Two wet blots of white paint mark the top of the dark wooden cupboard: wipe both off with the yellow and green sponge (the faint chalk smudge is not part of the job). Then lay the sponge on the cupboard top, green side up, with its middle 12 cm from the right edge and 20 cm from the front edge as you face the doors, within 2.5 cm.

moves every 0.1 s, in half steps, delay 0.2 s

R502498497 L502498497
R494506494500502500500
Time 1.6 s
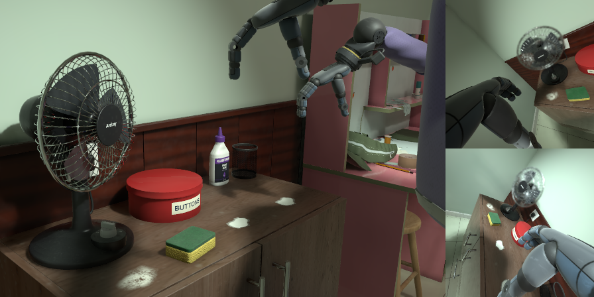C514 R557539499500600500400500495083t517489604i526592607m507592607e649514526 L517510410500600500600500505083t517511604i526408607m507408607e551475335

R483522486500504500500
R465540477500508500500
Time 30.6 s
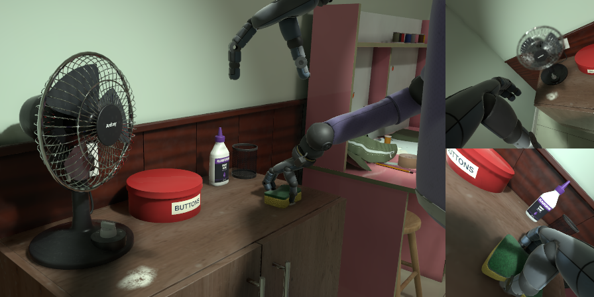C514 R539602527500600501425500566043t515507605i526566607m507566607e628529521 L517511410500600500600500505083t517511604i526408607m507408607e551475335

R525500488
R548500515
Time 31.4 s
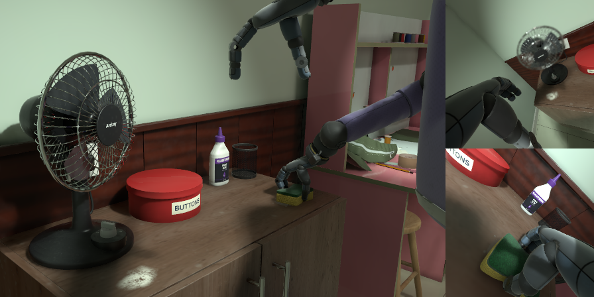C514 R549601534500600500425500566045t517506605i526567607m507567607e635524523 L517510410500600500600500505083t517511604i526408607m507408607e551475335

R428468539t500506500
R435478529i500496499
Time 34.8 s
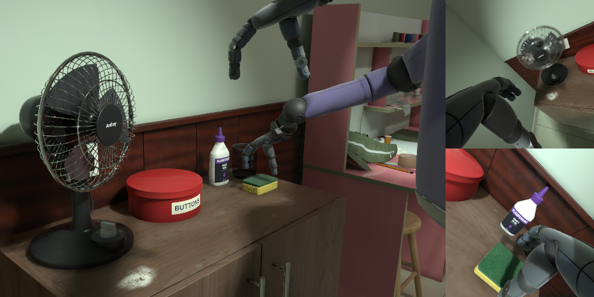C514 R528588553500600501425499567082t517491605i526589607m507589607e615518528 L517510410500600500600500505083t517511604i526408607m507408607e551475335

R551456453e564504497
R556460453e567514490
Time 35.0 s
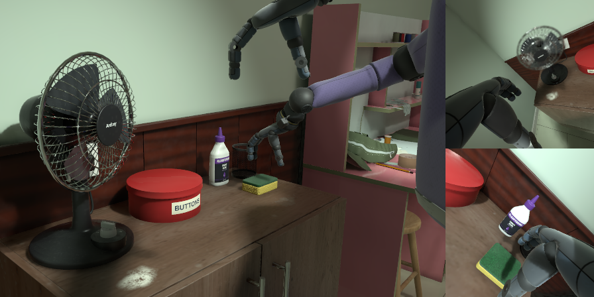C514 R532581549500600501425499566083t517490604i526591607m507591607e620511532 L517511410500600500600500505083t517511604i526408607m507408607e551475335

R556462456t500499500i500501500m500501500e560506490
R546468464
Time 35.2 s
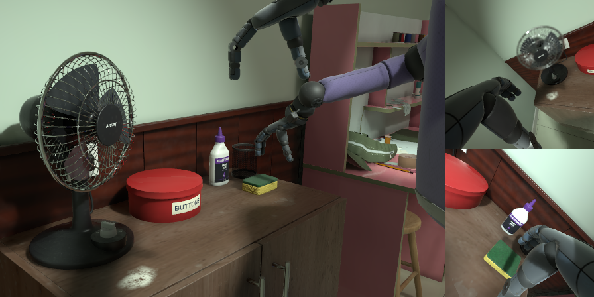C514 R537577544500600500425500566083t517489604i526591607m507591607e627511532 L517511410500600500600500505083t517511604i526408607m507408607e551475335

R531478475
R517488485
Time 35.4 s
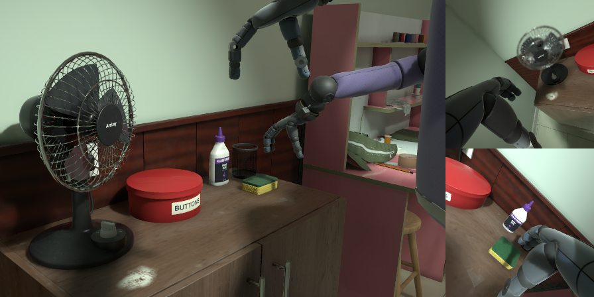C514 R543573539500600501425499566083t517489604i526592607m507592607e634512530 L517510410500600500600500505083t517511604i526408607m507408607e551475335

hold
hold
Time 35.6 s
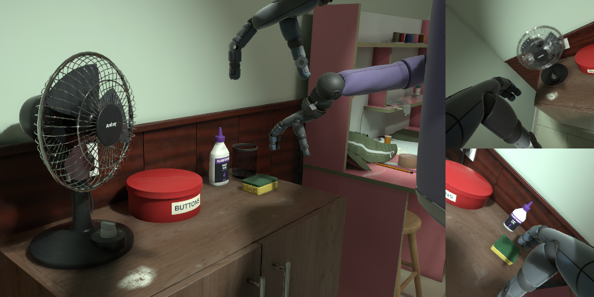C514 R546571537500600500425499566083t517489604i526592607m507592607e638512529 L517510410500600500600500505083t517511604i526408607m507408607e552475335

hold
hold
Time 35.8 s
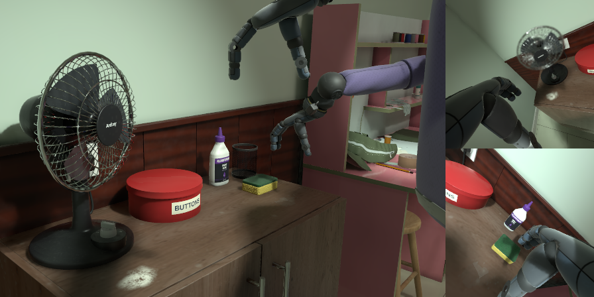C514 R546571537500600500425500566083t517489604i526592607m507592607e638512529 L517511410500600500600500505083t517511604i526408607m507408607e552475335

hold
hold
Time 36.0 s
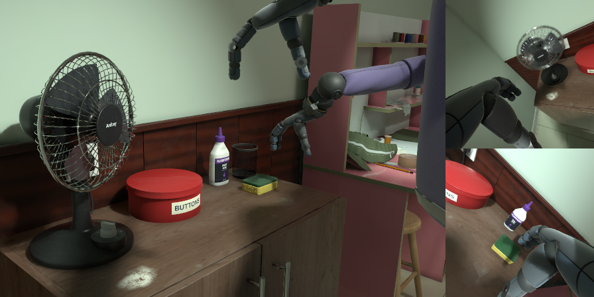C514 R546571537500600500425500566083t517489604i526592607m507592607e638512529 L517511410500600500600500505083t517511604i526408607m507408607e552475335

hold
hold
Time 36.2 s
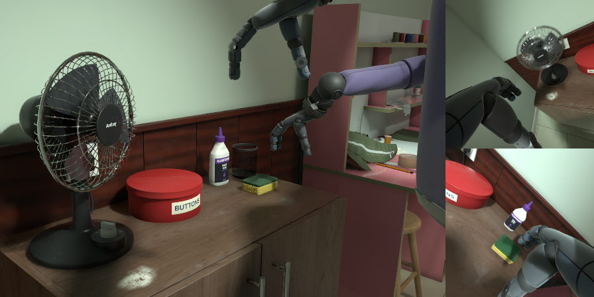C514 R546571537500600500425500566083t517489604i526592607m507592607e638512529 L517510410500600500600500505083t517511604i526408607m507408607e552475335

hold
hold
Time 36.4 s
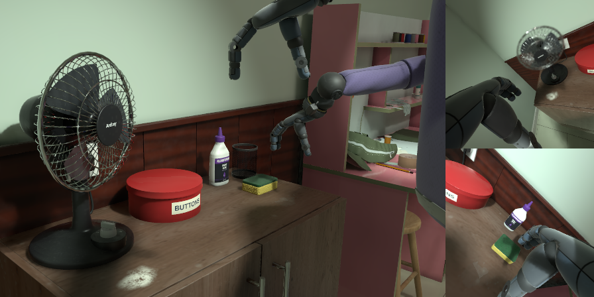C514 R546571537500600500425500566083t517489604i526592607m507592607e638512529 L517510410500600500600500505083t517511604i526408607m507408607e552475335

hold
hold
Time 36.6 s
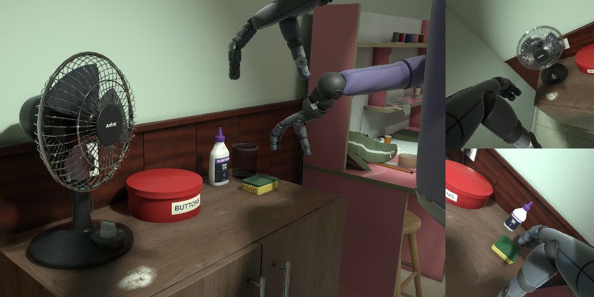C514 R546571537500600500425500566083t517489604i526592607m507592607e638512529 L517510410500600500600500505083t517511604i526408607m507408607e552475335

hold
hold
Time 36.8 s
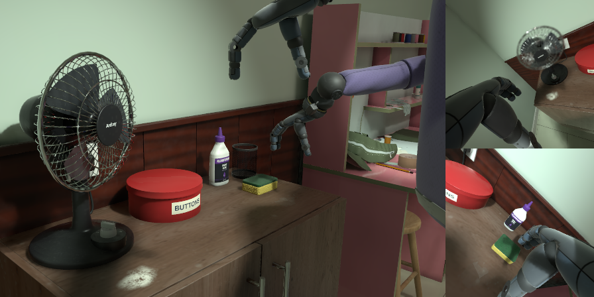C514 R546571537500600500425500566083t517489604i526592607m507592607e638512529 L517510410500600500600500505083t517511604i526408607m507408607e552475335

hold
hold
